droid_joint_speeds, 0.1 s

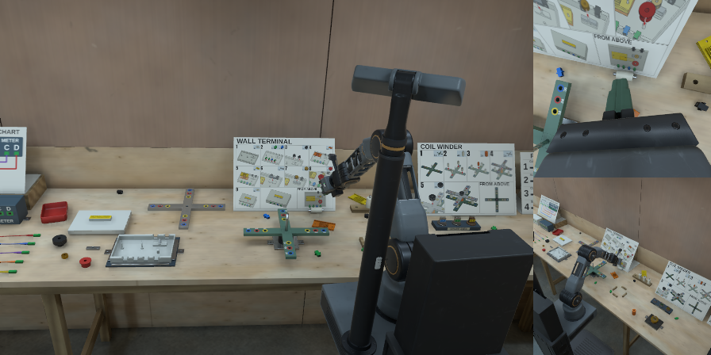R joints -2 34 101 -93 -9 -96, 654 54 134, 68 19 -71, 27 -96 0, 0. Torso joints 499. Base. Camera -862 573 978, 88 -16 -45, -17 -99 4

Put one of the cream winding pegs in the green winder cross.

[-0.14, 0.10, -0.08, -0.80, 0.34, 1.03, 0.57, 0.000, 0.000, 0.000, 0.00]
